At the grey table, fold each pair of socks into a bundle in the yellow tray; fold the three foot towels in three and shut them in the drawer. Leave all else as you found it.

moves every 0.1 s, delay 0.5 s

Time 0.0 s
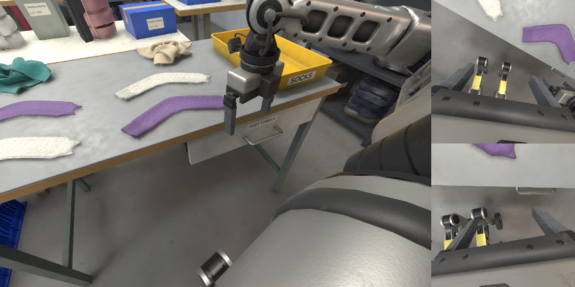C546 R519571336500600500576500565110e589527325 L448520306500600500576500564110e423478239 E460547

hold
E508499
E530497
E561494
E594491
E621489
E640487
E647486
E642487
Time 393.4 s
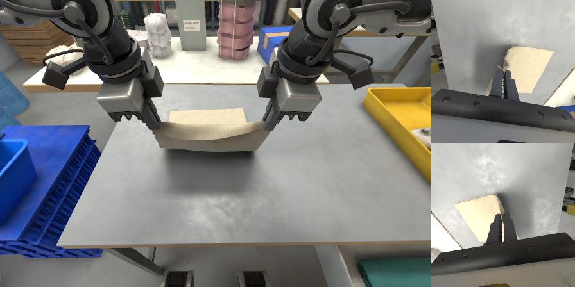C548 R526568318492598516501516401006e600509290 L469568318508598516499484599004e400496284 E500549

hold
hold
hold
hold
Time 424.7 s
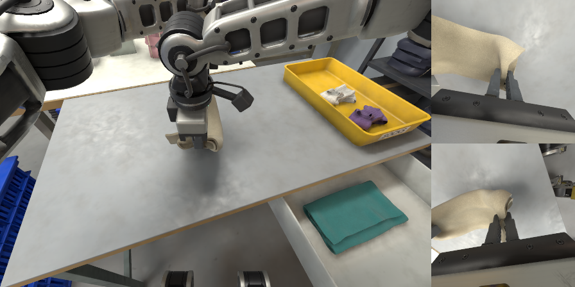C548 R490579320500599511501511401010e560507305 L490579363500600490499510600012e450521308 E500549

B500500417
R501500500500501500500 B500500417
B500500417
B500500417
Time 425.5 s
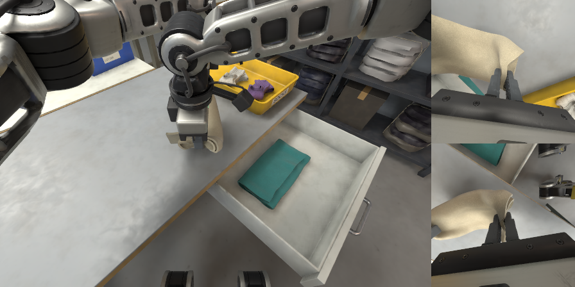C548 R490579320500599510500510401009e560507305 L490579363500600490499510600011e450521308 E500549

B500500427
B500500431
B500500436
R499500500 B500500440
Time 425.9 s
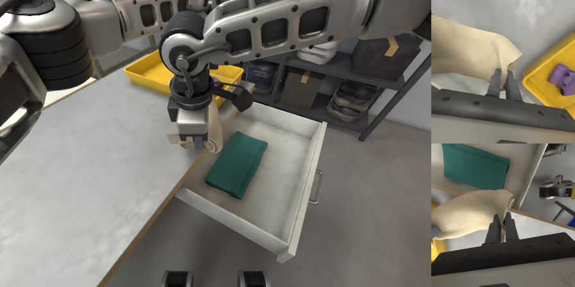C548 R490579320500599510500510401009e557507307 L490579363500600490499510600011e448521307 E500549

L499500500 B500500445
B500500450
B500500456
B500500462
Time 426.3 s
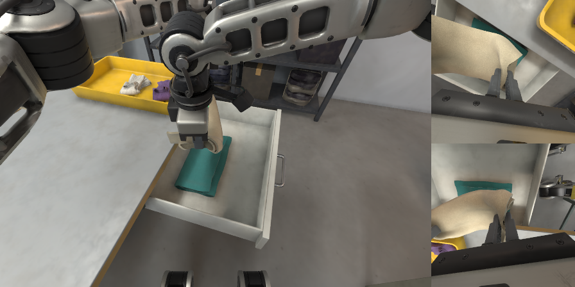C548 R490579320500599510500510401009e560507305 L490579363500600490499510600011e450521308 E500549

B500500468
L499499500 B500500474
R499499500 B500500481
R499499499500500500500 L499500500 B500500488
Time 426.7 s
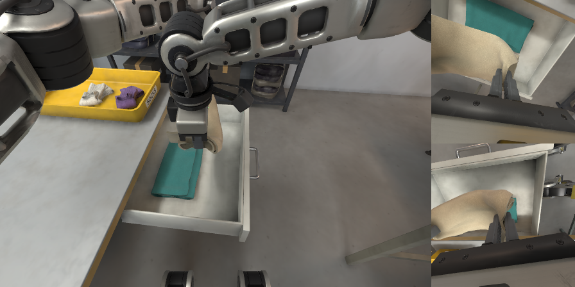C548 R490579320500599510500510401009e559507305 L490579363500600490499510600006e450521308 E500549

R499500499
hold
hold
hold
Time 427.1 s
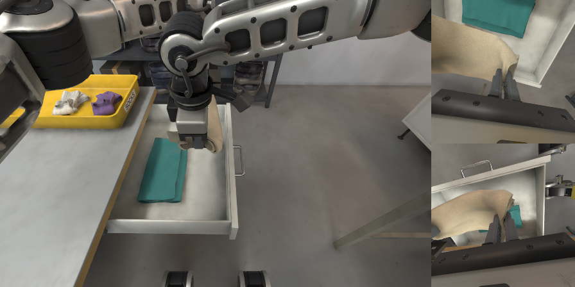C548 R490579320500599510500510401009e559507305 L490579363500600490499510600006e450521308 E500549

L500500500
hold
hold
R500501500 L500501500
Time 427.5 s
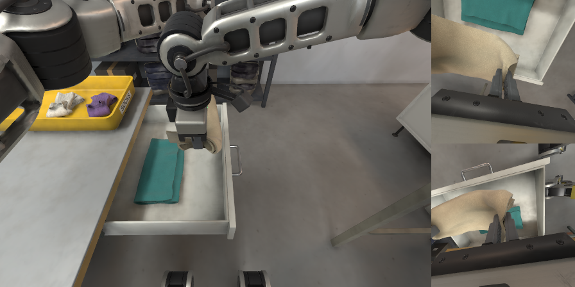C548 R490579320500599510501510401009e559507305 L490579363500600490499510600006e450521308 E500549

R500506500e500506500 L500506500e500506500
R500514500e500514500 L500514500e500514500
R500521500e500520500 L500521500e500520500
R500525500e500523501 L500525500e500523500
R500525500e500523501 L500524500e500523500
R500521500e500520500 L500521500e500521500
R500519500e500520500 L500519500e500520500
R500519500e500520500 L500519500e500519500
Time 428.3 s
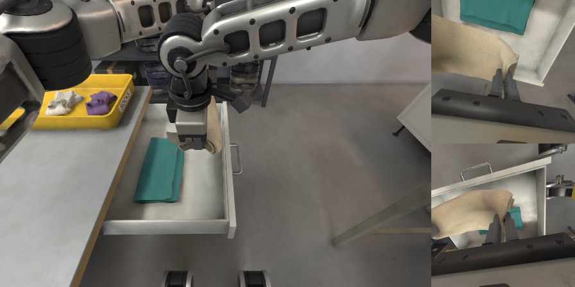C548 R490579320500599510501510401009e559508305 L490579363500600490499510600006e450522308 E500549

R500519500e500519500 L500519500e500519500
R500519500e500519500 L500519500e500519500
R500517500e500518499 L500517500e500518500
R500511500e501514499 L500511500e500514500
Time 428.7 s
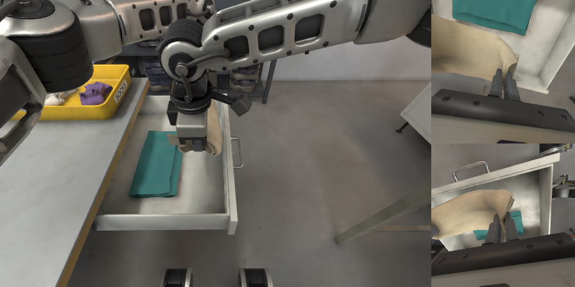C548 R490581320500599510501510401009e559509305 L490581363500600490499510600006e450523308 E500549

hold
L500499500
hold
hold
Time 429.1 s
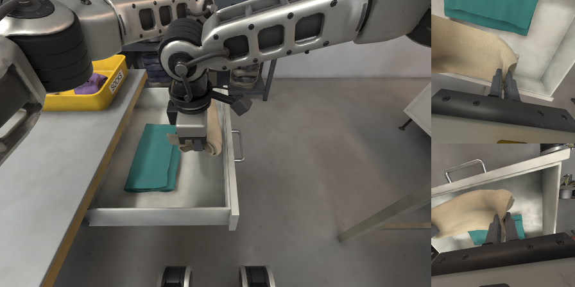C548 R490581320500599510501510401009e559508306 L490581363500600490499510600006e450522308 E500549

hold
R502507500 L501508500
R503514499 L503515500
R504521499 L504522500
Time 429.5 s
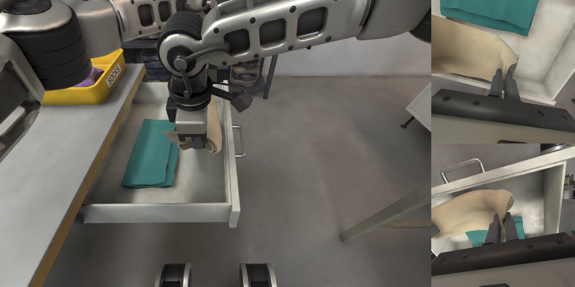C548 R490579320500599510501510401009e559507305 L490579363500600490499510600006e450521308 E500549

R505524499 L504525499
R503526499 L503527500
R502527500 L502527500
R501528500 L501527500
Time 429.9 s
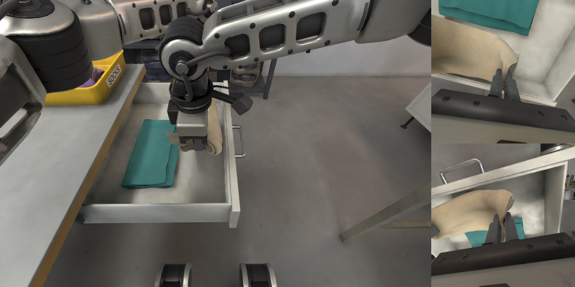C548 R490582320500599510501510401009e560509306 L490582363500600490499510600006e450523308 E500549

R501526500 L500527500
R500521500 L500522500
R500515500 L501515500500501500500
R500508500 L501507500
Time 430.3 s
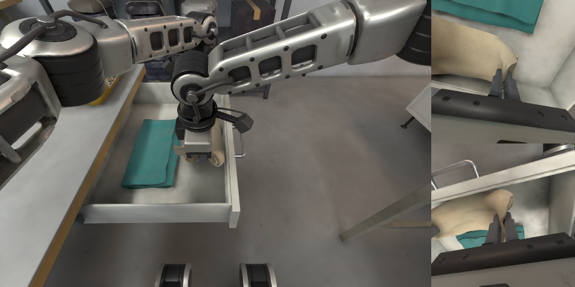C548 R492593320500599510501510401009e559514307 L492594363500600490499510600006e452529308 E500549

L500502500
hold
hold
R498505501498500500500 L498505500501499500500
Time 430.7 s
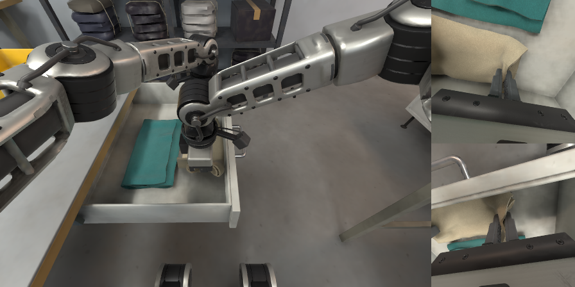C548 R492602320500599510501510401009e558519308 L492603363500600490499510600006e454534308 E500549

R497510501497500500500 L496510500502499500500
R498511500 L496512500503500500500
R499509500 L499509500
R500505500 L500505500501500500500
R500502500
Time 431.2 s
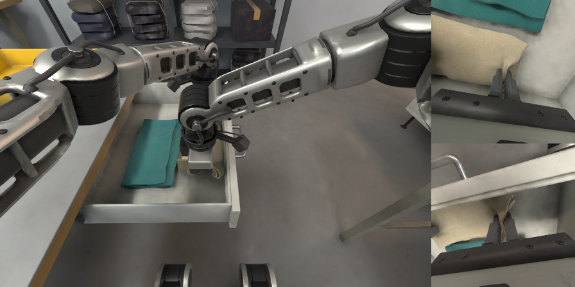C548 R492604320500599510501510401009e558520308 L492604363500600490500510600006e455535308 E500549

hold
hold
R500501496500500501521 L500501505502500500524
R500501491500500501540 L500501510505500500540
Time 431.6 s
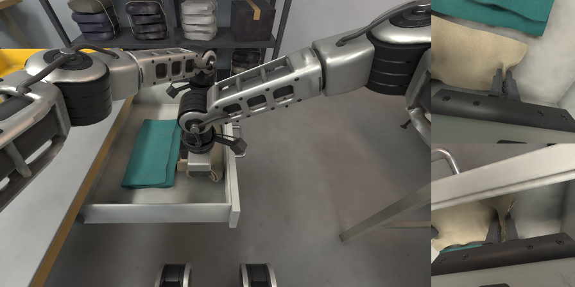C548 R491608320500600508501508400009e556524309 L491608363500600494499506600006e451536308 E500549

R500500489500501500526 L501500511506501500540
R500498488e498493499 L501497512507501500514
R500497484 L500495516509500500500
R500496481 L499495519510500500500
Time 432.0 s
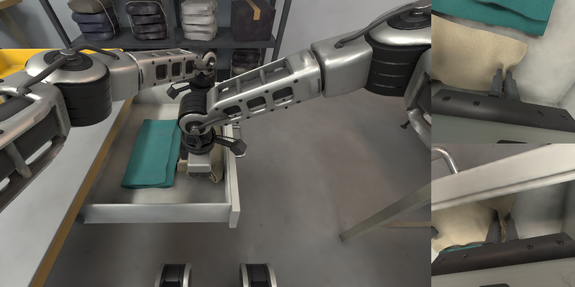C548 R491608320500600508501508400011e557524309 L491608363500600494499506600006e451536308 E500549

R500495480 L500495520510500500500
R500495481 L500494519509500500500
R500491488 L500489512506500500500
R500485496 L500484505
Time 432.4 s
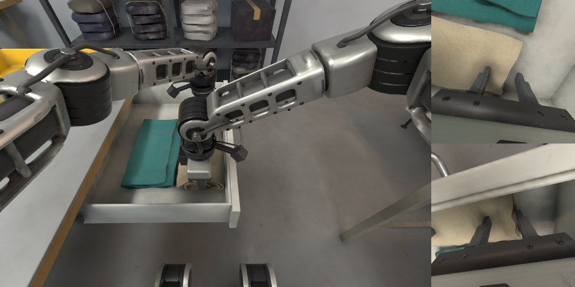C548 R491607314500600508500508400050e556521308 L491607368500600504500496600050e450535308 E500549

R500482499 L500482502
R500482499 L500482501501500500500
R500482499 L500481500
R500483499 L500483500
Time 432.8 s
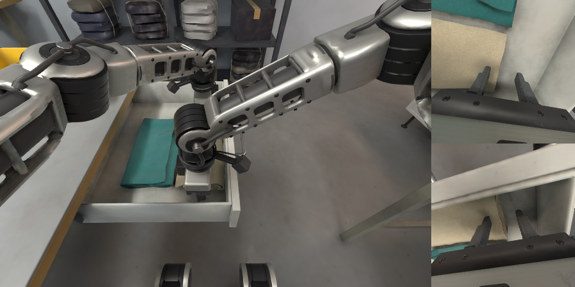C548 R491605306499600508500508400050e556518308 L491604376500598518500482598050e451533308 E500549

R500489500 L500490500
L500497500
hold
hold
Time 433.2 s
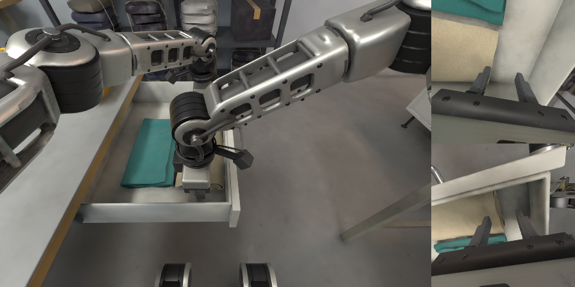C548 R491597306500600508500508400050e558514307 L491596377500598520500480598050e449528309 E500549

hold
hold
R500498500e499497500 L500498500e501494500
R500493500e499491500 L500493500e501489500
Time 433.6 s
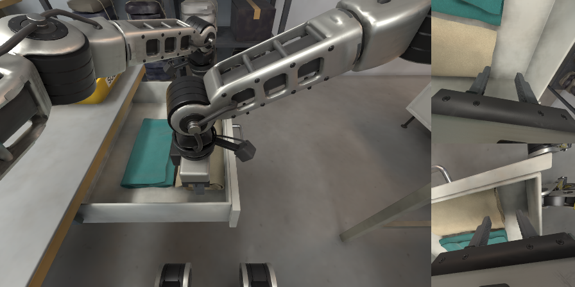C548 R491593305500600508500508400050e558512307 L491592377500598520500480598050e449527309 E500549

R500486500e500485500 L500485500e500484500
R500479500e501481500 L500479500e499480500
R500473500e501477500 L500474500e499476500
R500475500e501476500 L500475500e499476500
R500478500e500477500 L500478500e500478500
R500478500e500478500 L500478500e500478500
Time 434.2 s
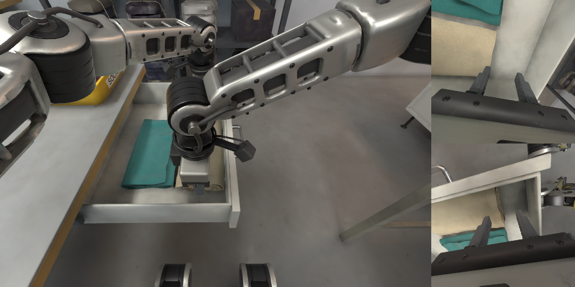C548 R491593305500600508500508400050e558512307 L491592377500598520500480598050e449526309 E500549

R500479500e500478500 L500479500e500478500
R500478500e500478500 L500478500e500478500
R500480500e500479500 L500480500e500479500
R500485500e499482501 L500485500e500482500
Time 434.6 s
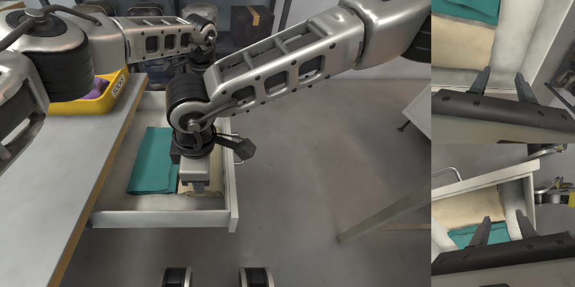C548 R491592305500600508500508400050e559511307 L491591377500598520500480598050e449525309 E500549

R500493500e499491501 L500493500
Re498497500
L500501500
hold
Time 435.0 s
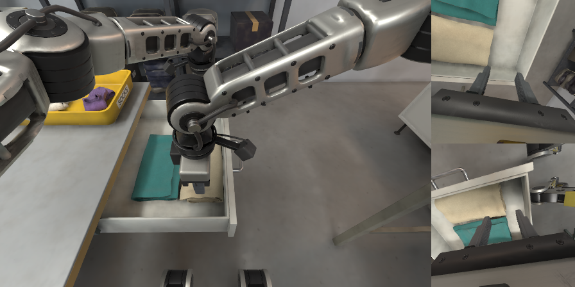C548 R491592305500600508500508400050e559511307 L491591377500598520500480598050e449525309 E500549

hold
hold
E489498
E467493
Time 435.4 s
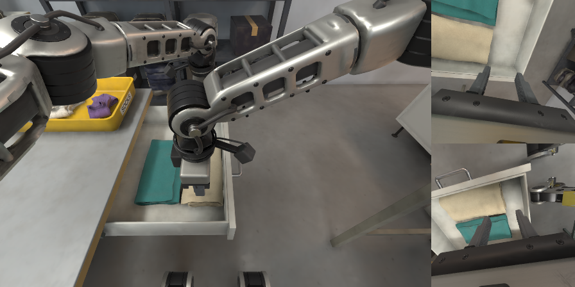C548 R491594305500600508500508400050e558513307 L491593377500598519500481598050e449527309 E500549

E436486
E405479
E378473
E358469
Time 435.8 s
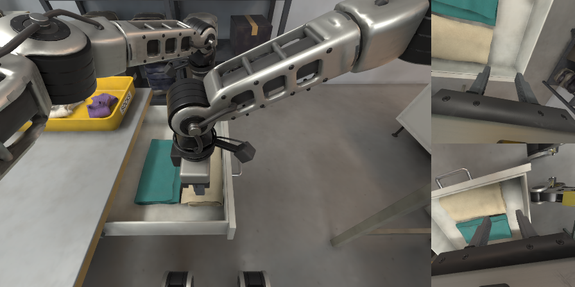C548 R490594305500600508501508400050e558512307 L489593377500598520499480598050e448527308 E499549

E348467
E347467
E357469
E375473
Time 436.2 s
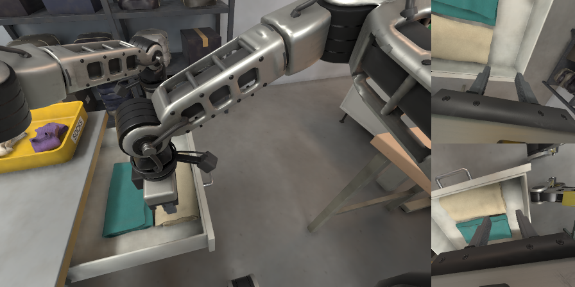C544 R465595297497600507535508407050e528514322 L439595364493598518465480592050e425528285 E479544

E402479
E435486
hold
hold
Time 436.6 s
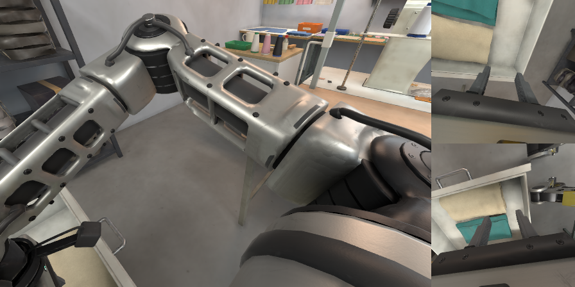C536 R432598261493600504585508448050e466517319 L371597297483598510416480551050e408531226 E441536

hold
hold
hold
hold
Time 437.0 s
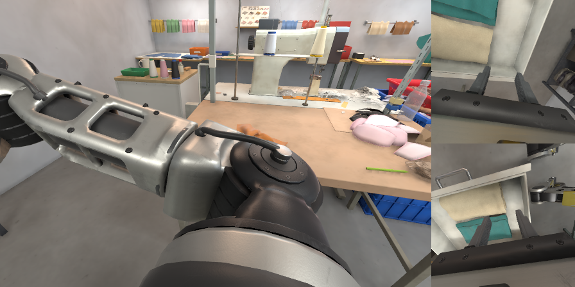C531 R426599236492600501597508479050e439518302 L355599251481598504404480520050e414533196 E422532

hold
R498491508500498499500 L503489498
R496480518500497499497 L506478495499500498497
R495470526500496499500 L509467493499499497500
R494465530500496499497 L511462491499499496500
R493466534500495499500 L512462490499500495500
R493470538500495498500 L512468490500500494497
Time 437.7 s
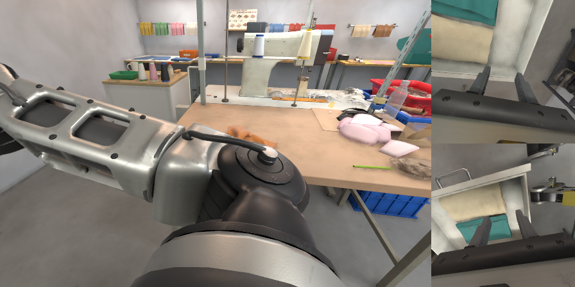C531 R426599234492600501598508482050e437518302 L355599246481598504404481518050e415531192 E420531

R492479544502495498500 L511478490503502495500
R492486548503494498500 L510486491506503496500
R492491549504494499500 L509492492507503496500
R492493550504495499500e523500526 L509494493508503495500
